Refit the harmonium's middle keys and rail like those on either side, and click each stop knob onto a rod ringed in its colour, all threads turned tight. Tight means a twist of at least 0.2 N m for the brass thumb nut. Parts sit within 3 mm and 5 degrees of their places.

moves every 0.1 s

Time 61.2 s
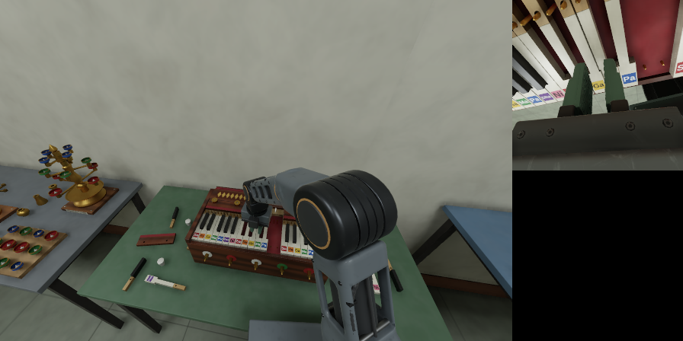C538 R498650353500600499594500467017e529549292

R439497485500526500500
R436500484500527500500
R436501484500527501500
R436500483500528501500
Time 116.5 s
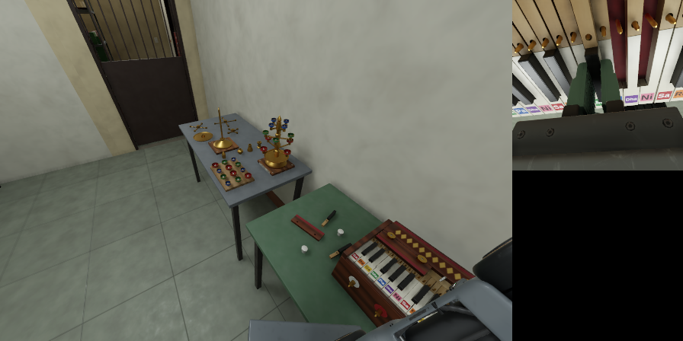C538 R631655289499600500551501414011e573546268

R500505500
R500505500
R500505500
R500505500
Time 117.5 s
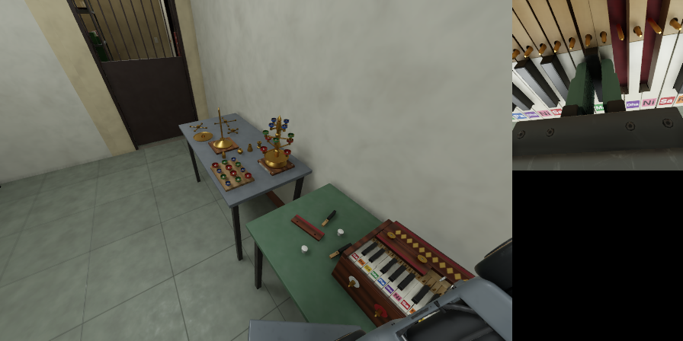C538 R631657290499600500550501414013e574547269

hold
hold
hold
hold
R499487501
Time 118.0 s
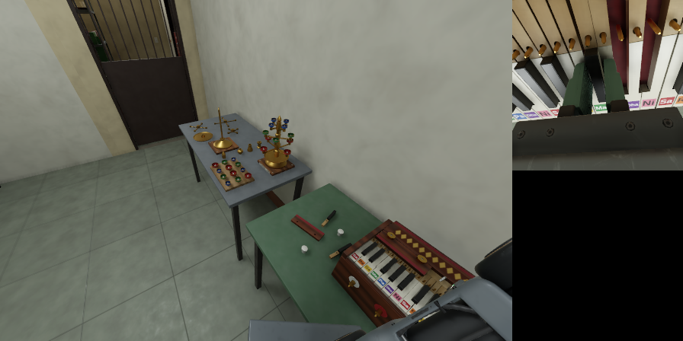C538 R631657290499600500550501414017e574547269

R499475503500497500500
R495474513500485500500
R491481524500472500536
R488487532500464500500
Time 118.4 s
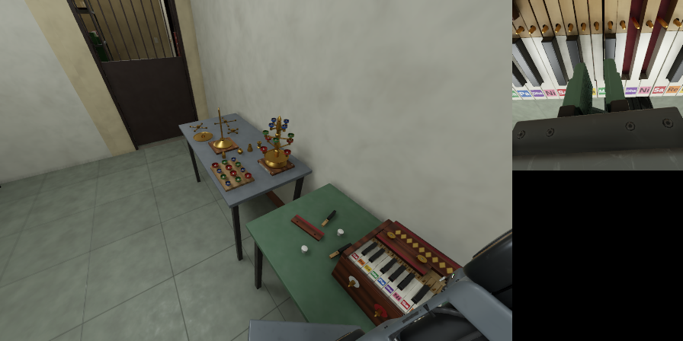C538 R629648293499600500562501422017e568544268

R487491535500461500500
R486495536500459500500
R486497537500458500500
R486498536500459500500
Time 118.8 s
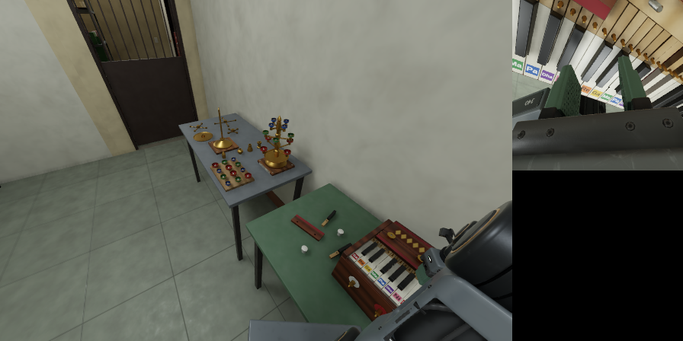C538 R623645310500600500597500476050e566544272

R487499536500459500500
R487500536500459500500
R486500536501459500500
R486500536501459500500
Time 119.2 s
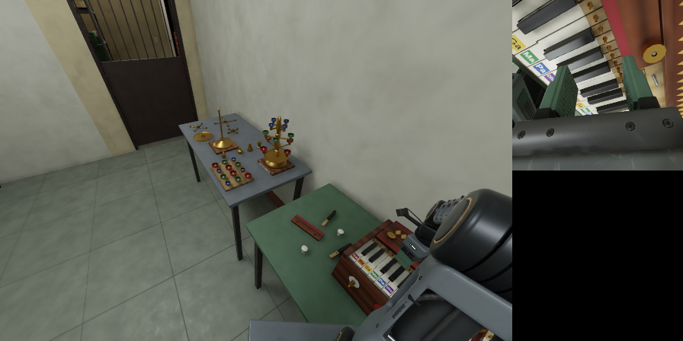C538 R617644325500600500594500535053e566546278

R486500536500459500500
R487500536500459500500
R486500536500458500500
R487500536500459500500
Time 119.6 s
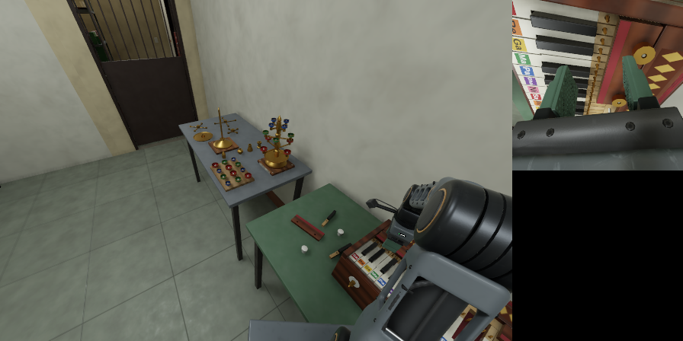C538 R611645340500600500557500582053e566548285

R486501537500459500500
R486504536500459500500
R486506536501458500500
R487509536500459500500
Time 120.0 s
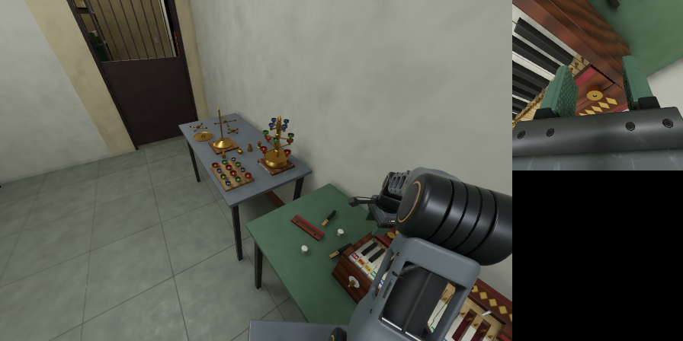C538 R605646355500600500500500600053e567552293

R488515534500462500500
R491533525500471500500
R494551515501482500500
R498561507501492500500
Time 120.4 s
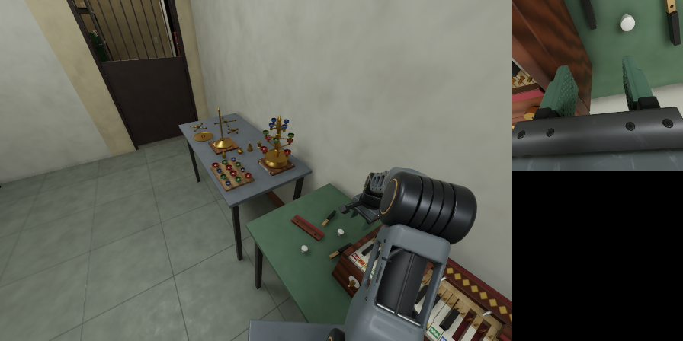C538 R601659366500600500458500591053e569560304

R499559503501497500500
R500549500
R500537500
R500519500500501500500
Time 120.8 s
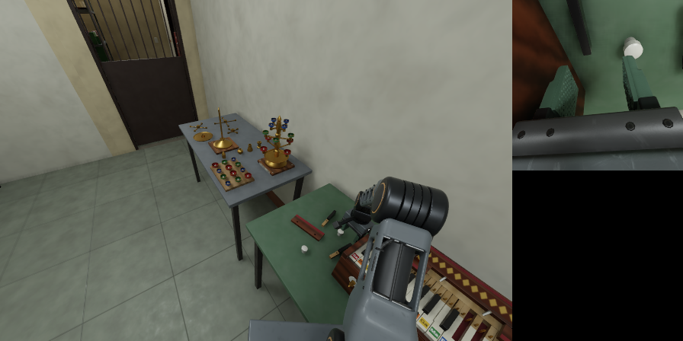C538 R601680367500600500455500589053e573570313

hold
hold
hold
hold
hold
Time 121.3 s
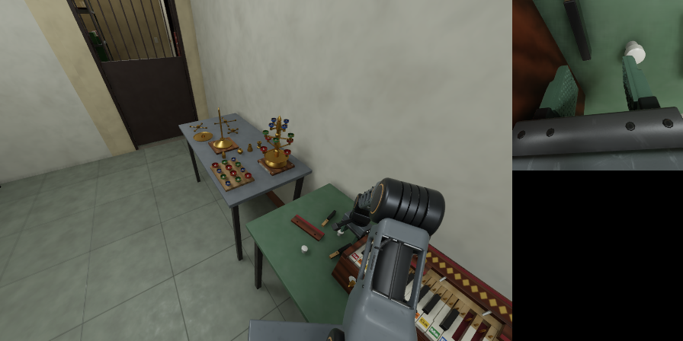C538 R601682367500600500456500590053e573571313

R492512496
R484524492
R483528491
R488525493
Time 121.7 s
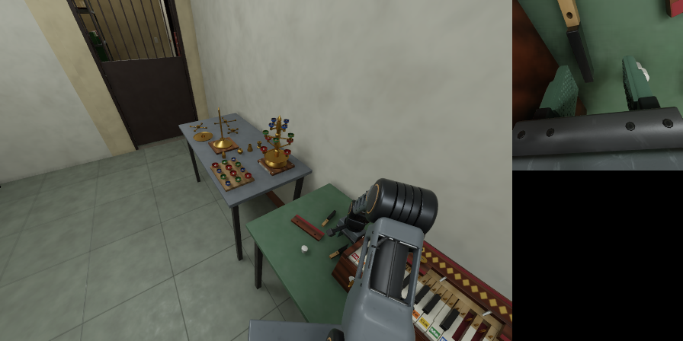C538 R596689364500600500456500590053e572574315

R494521496
R497518499
R500511500
R500506500
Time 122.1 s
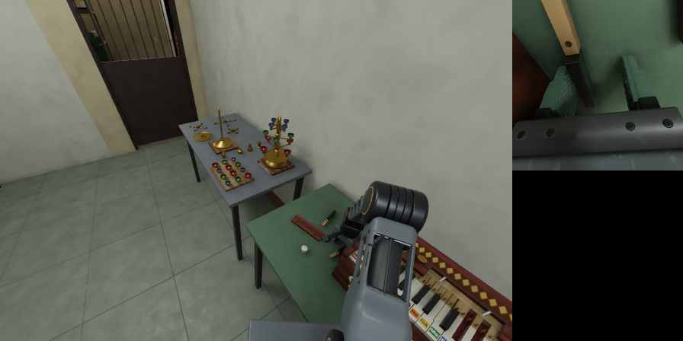C538 R594697363500600500456500590053e573578318

hold
hold
R500500500500500500463
hold
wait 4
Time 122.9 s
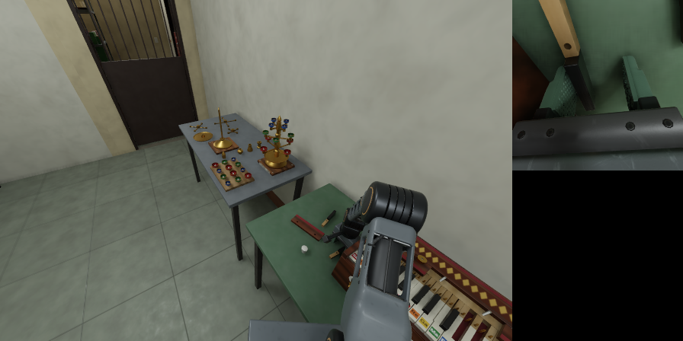C538 R594697363500600500456500590052e573578318

hold
hold
hold
hold
